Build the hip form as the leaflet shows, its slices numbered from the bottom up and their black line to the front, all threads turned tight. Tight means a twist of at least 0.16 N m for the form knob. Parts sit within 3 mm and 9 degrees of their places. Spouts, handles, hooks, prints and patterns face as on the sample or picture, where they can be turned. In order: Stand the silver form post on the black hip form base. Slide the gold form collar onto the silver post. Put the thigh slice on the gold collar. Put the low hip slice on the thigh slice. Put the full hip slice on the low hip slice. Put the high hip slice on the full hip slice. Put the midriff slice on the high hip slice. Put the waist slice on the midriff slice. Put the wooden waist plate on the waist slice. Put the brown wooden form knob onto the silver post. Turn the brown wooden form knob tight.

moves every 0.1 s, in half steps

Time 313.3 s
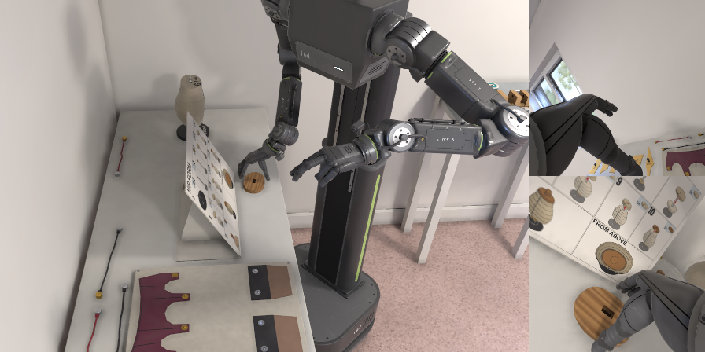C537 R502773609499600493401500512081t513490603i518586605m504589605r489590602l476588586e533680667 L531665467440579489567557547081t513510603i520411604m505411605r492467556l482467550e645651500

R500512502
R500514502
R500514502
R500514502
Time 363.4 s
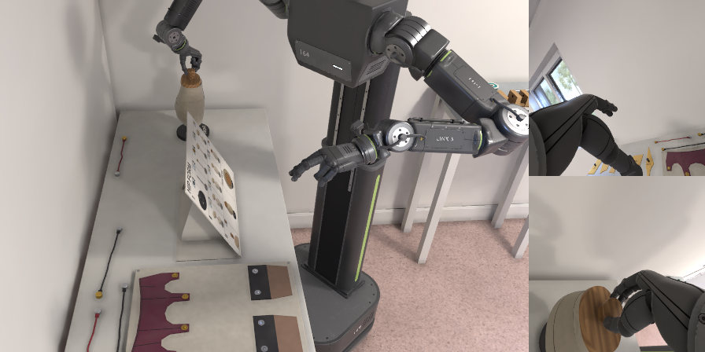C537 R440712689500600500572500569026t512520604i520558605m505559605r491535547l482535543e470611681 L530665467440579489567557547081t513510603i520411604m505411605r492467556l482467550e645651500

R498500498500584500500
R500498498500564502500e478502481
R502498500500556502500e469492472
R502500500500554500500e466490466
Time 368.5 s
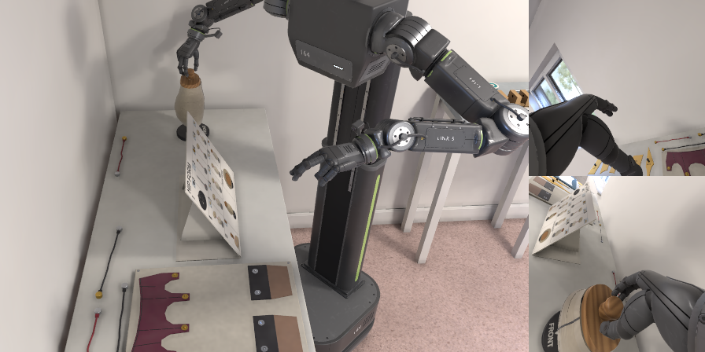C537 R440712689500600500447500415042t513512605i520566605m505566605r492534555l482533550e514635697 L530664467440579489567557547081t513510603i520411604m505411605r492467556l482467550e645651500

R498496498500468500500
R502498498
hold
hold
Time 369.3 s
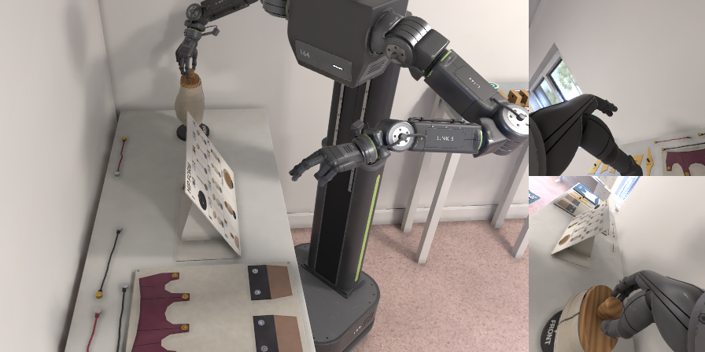C537 R440712689500600500459500409036t513515605i520563605m505564605r492534555l482533550e511635696 L530665467440579489567557547081t513510603i520411604m505411605r492467556l482467550e645651500

Rt500505500i500495500m500495500
Rt500505500i500495500m501495500
Ri499500500m501495500
Rt500505499i499497499m500498499
Rt501513497i499493499m500495498r500500498l500500498
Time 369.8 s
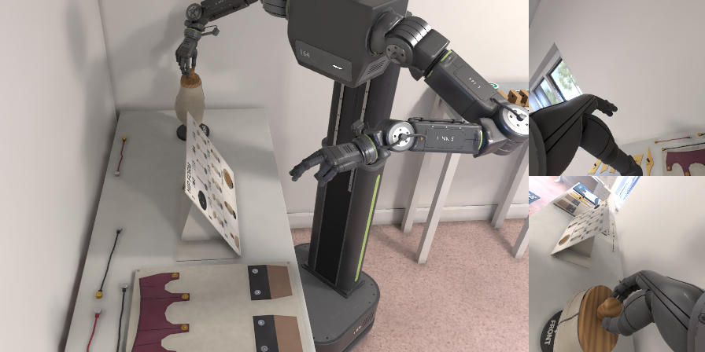C537 R440712689500600500459500409028t513519605i520560606m505560605r492534554l482533549e511635696 L530665467440579489567557547081t513510603i520411604m505411605r492467556l482467550e645651500

Rt501520494i499489497m499491496l501500498
Rt501515496i499491498m500493497r500500497
R500500500500508500500t501516496i499490498m500491498l501501498
R500500500500538500500m500491498r500500498
R500500500500572500500t501517496r500500498l500500498
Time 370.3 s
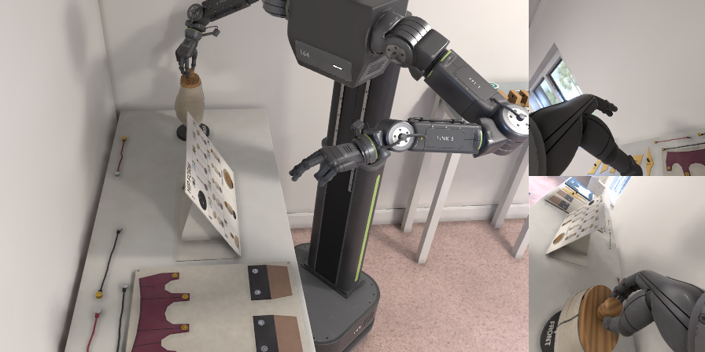C537 R440712689500600500450501414027t512520604i521559606m505559605r492534552l483534547e512635696 L530665467440579489567557547081t513510603i520411604m505411605r492467556l482467550e645651500

R502500500500602500500t502518495i498490498m499491497r500500498l500500498
R502500500500620500500t503521494i498489497m499490496r500500498e525404511
R500498500500628502500t504523493i498488497m500489496r500500498l500500498
R498496498500628502500r500500498
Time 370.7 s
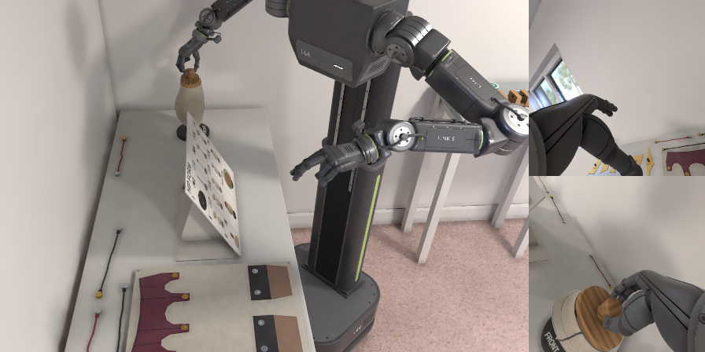C537 R440712689501600501407501463026t512520604i520558606m505559605r492534550l482534545e516621698 L531664467440579489567557547081t513510603i520411604m505411605r492467556l482467550e645650500

R499498496498630502500r500501498l500501498e340342458
R502502496498632502500
R508506501500636500500
R512506503504636499500
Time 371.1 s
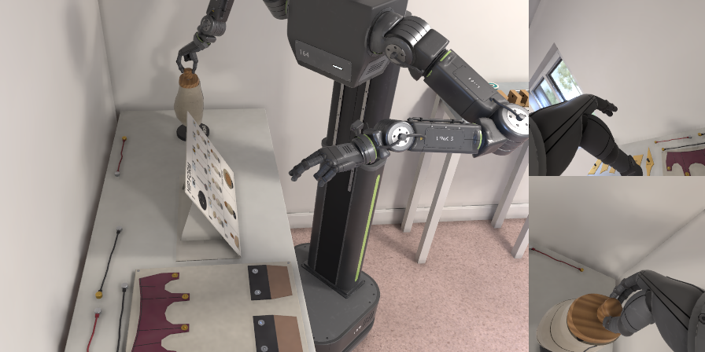C537 R438711689499600498407500537026t512520605i521558606m505559605r492535548l482535543e491600691 L530665467440579489567557547081t513510603i520411604m505411605r492467556l482467550e645651500

R512506503502634496500r500501499
R510504503502634496500
R508504501500634496500
R504502499500634498500
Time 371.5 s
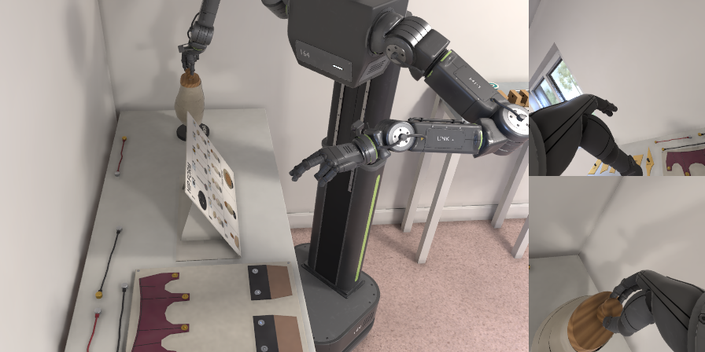C537 R440712690499600500459500591026t512520605i521558606m505559605r492536547l482535543e480600685 L530665467440579489567557547081t513510603i520411604m505411605r492467556l482467550e645651500

R502500496498634498500
R503500494498634500500
R502500496498634500500
R500500496500634500500
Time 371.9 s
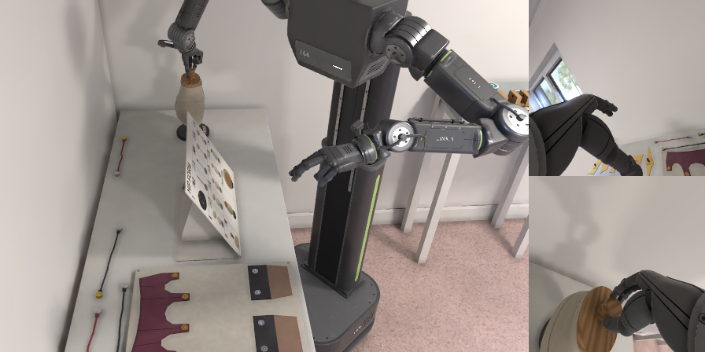C537 R440712690499600500534500594026t512520605i521558606m505558605r492536547l482535543e474607683 L530665467440579489567557547081t513510603i520411604m505411605r492467556l482467550e645650500

R499500496500632500500
R499500496498628500500e467528478
R498500498498606500500
R500500498498582500500e472510478
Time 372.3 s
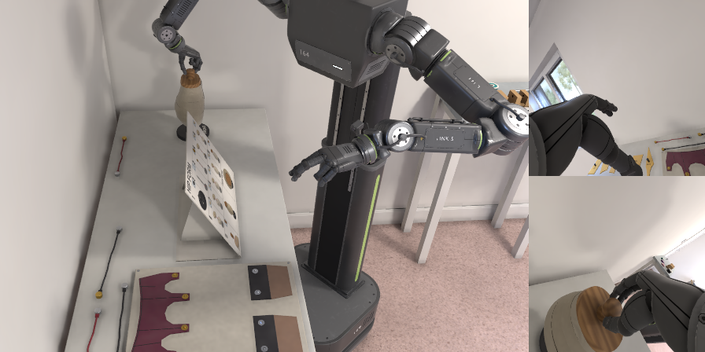C537 R440712689500600500586500550026t512520605i521558606m505558605r492536547l482535543e469612680 L530665467440579489567557547081t513510603i520411604m505411605r492467556l482467550e645650500

R500500500500564500500e473504476
R502500500500554500500e469492470
R502500500500554502500e468494470
R502500500500560502500e464496465
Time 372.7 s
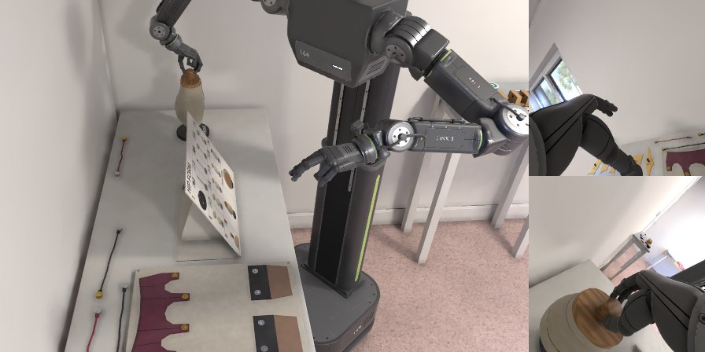C537 R440712689500600500598500519026t512520605i521558606m505558605r492536547l482535543e464612676 L530665467440579489567557547081t513510603i520411604m505411605r492467556l482467550e645650500

R502500500500572502500t505523493l500501500e464500463
R500500500500566500500e468506466
R500500500500546500500
hold
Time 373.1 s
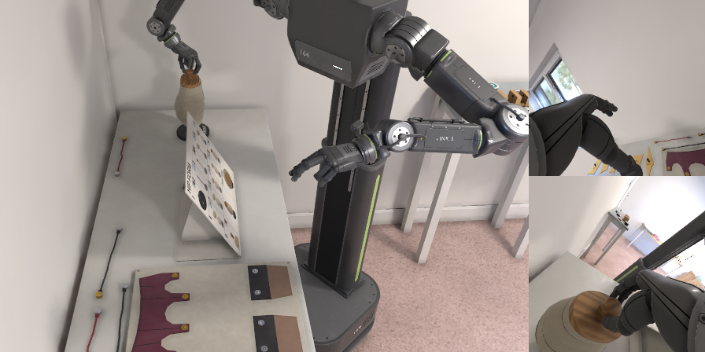C537 R440712689500600500599500486026t514520605i521558606m505558605r492536547l482535543e459612671 L530665467440579489567557547081t513510603i520411604m505411605r492467556l482467550e645650500

hold
hold
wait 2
R504500502500498502500t502515496i499492498m499494498
R504502502t500504500i500498500m500498500
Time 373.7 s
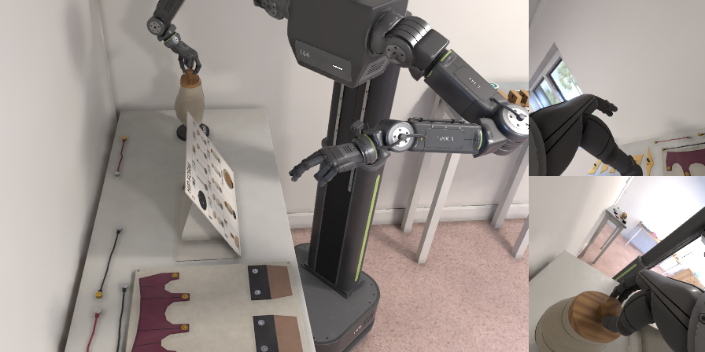C537 R440712689500600500599500484026t514520605i521558606m505558605r492536547l482535543e459612670 L530665467440579489567557547081t513510603i520411604m505411605r492467556l482467550e645650500

R504502502500496500500t500499500i500501500m500501500
R504502502500490500500t500499500i500502500m501502500
R502502502500462500500t500499500i500502500m500502500
R502500502500430500500t500498500i500503500m500503500
